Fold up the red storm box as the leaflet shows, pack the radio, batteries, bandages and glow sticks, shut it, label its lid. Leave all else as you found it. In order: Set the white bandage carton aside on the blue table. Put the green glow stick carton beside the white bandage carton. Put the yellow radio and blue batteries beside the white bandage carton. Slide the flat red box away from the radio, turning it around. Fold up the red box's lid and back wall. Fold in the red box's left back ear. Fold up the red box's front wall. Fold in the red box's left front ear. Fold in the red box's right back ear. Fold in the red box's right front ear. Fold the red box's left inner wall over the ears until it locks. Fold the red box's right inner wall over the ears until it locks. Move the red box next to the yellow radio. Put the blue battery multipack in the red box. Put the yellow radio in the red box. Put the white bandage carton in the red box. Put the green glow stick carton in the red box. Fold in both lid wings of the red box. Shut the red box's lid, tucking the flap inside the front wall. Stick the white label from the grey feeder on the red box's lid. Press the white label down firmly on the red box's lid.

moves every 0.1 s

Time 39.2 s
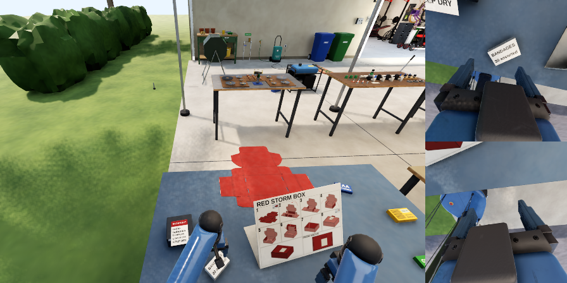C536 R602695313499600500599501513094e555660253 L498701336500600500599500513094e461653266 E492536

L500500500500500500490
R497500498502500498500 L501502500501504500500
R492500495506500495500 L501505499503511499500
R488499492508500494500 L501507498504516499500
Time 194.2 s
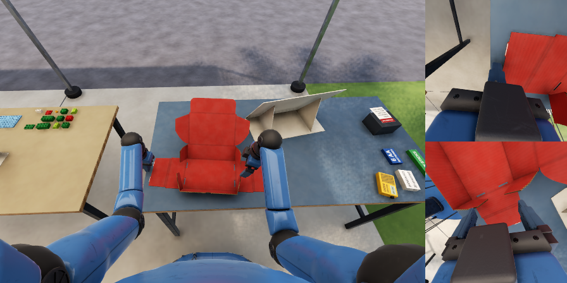C554 R534685352479597514525491597094e552651268 L420710360500600500599500490000e437646282 E500554

R485503500504483497500
R488502500503486498500
R493501500502492499500
hold
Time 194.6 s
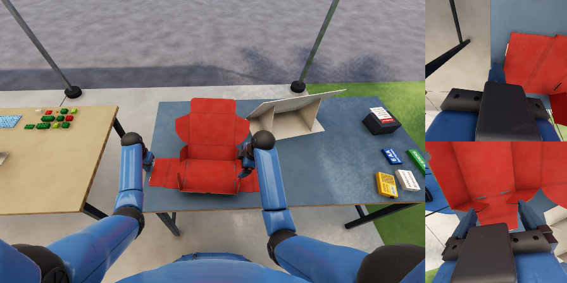C554 R530686353480597514507487599094e551651268 L420710360500600500599500490000e437646282 E500554

hold
R500500500
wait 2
R500500499 L500499499
R500499498 L500499498
hold
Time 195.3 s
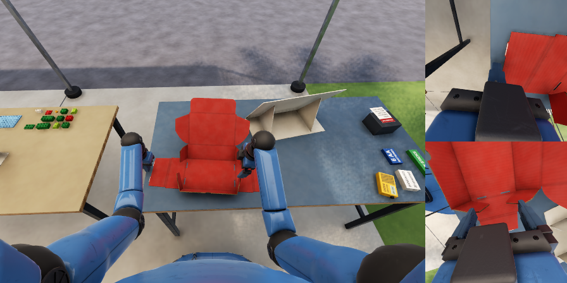C554 R530686352480597514508487599094e550651267 L420710360500600500599500490000e437646282 E500554

hold
hold
R501504499
R501508499
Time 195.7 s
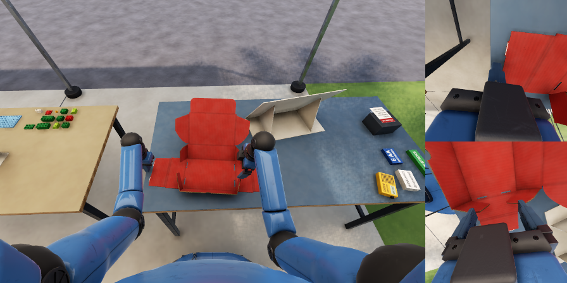C554 R530687352480597514508487599094e551652267 L420710360500600500599500490000e437646281 E500554

R501508499501500500500
R501506499502501500500
R501504505503501499500
R501503511505501499500
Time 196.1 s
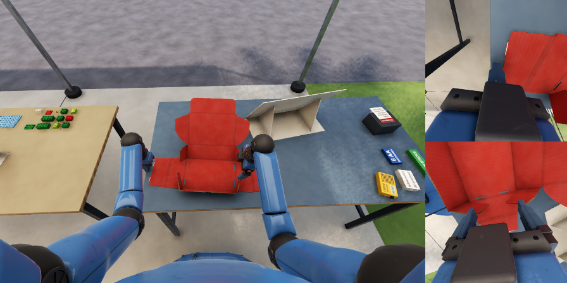C554 R530689354480596518509483598094e551652266 L420710360500600500599500490000e437646282 E500554

R501504514507501500500
R501506513506501500500 L500501500
R501508508498500500500 L501504500
R500508501490498500500 L502507500
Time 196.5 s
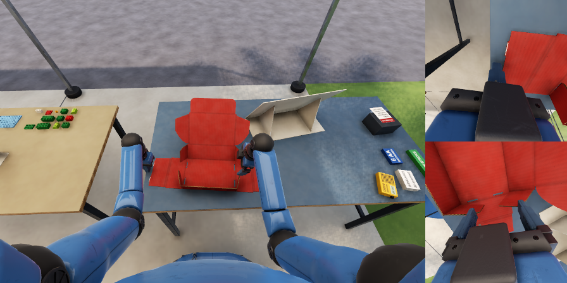C554 R530691358480596519509482598093e551651268 L420711360500600500599500490000e437646282 E500554

R498507492485497500500 L503508500
R497505485484496501500 L503507500
R497506487489497501500 L504505499
L505502500
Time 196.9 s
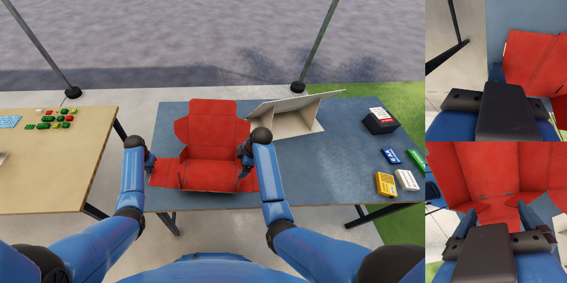C554 R530691354479598503505498600093e550650275 L421714360500600500599500490000e438646282 E500554

R499507500497500500500 L506501501
L505501502501500500500
R499507500 L504500502507501499500
L504499502513500498500
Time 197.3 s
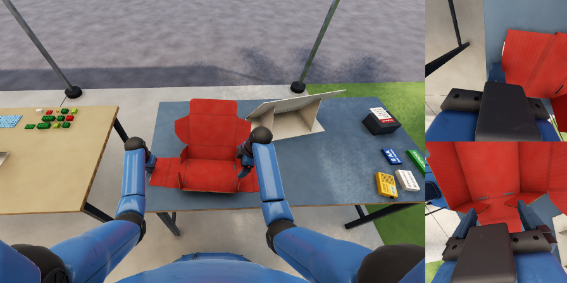C554 R530691354479598503506498600093e550649275 L423713360500600508599501490000e439647279 E500554

L504498500513498497500
L504497500511496496500
L504498501506494491500
L503499501501493487500
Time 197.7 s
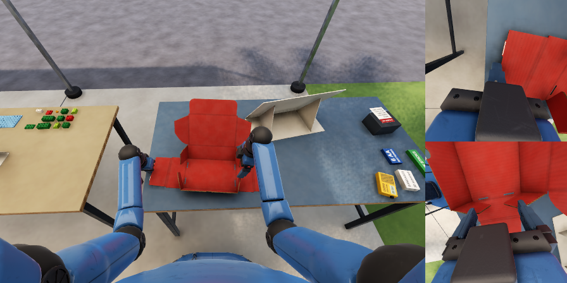C554 R530691355479598503505498600093e550649275 L423712360508598520600493497000e439651271 E500554

R500507500 L502500502499494485500
L502500502499495486500
L502499501499497492500
hold
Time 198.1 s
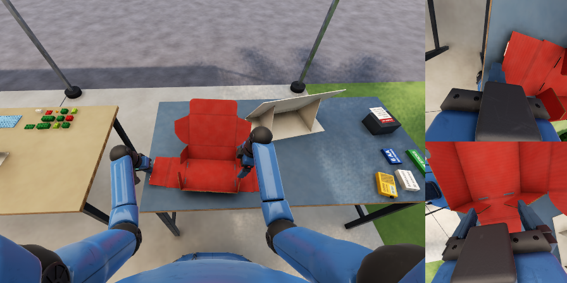C554 R530691354479598503506498600093e550649275 L423712360521596520598478504000e437650273 E500554

hold
hold
L502500501499499491500
L502498501498497483500
L502495501497496481500
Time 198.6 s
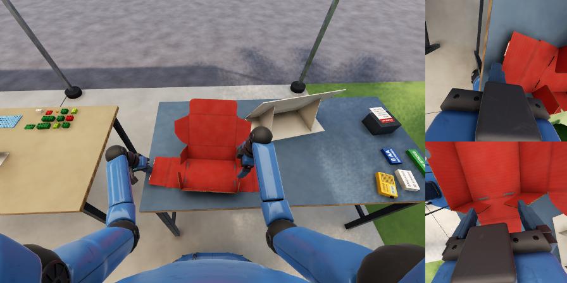C554 R530691354479598503505498600093e550649275 L423711360532593519594466506000e434649275 E500554

L503492501497496482500
L505485500497496482500
L507477500497496482500
L511472500497498485500
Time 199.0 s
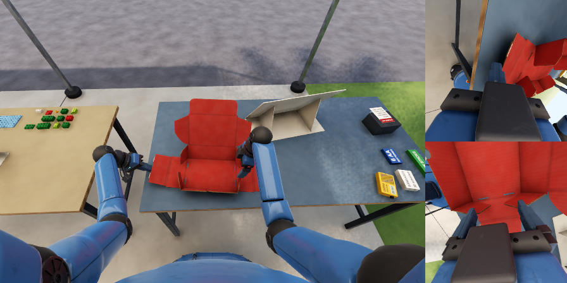C554 R530691354479598503506498600093e550649275 L425704359555581518581442513000e429646278 E500554

L514471500499501489500
L515477501504507494500
L515482501508512497500
L519482500507510498500
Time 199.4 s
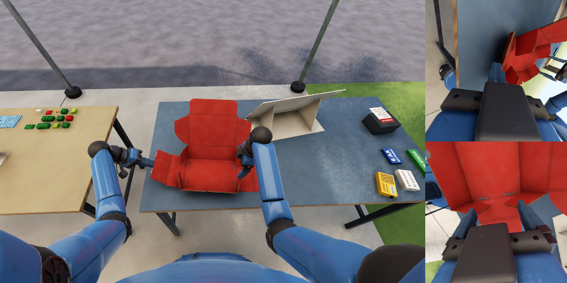C554 R530691354479598503506498600093e550649275 L431694359565574516575434503000e429646278 E500554

L524480500504506499500
L528482500502502501500
L530485500502500503500
L532489499501499507500
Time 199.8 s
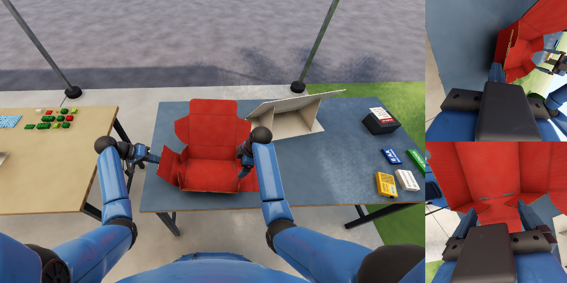C554 R530691354479598503506498600093e550649275 L442685358565574517576435496000e434649275 E500554

L533491500501499511500
L532494500502499515500
L528496500502500517500
L525497500501500518500
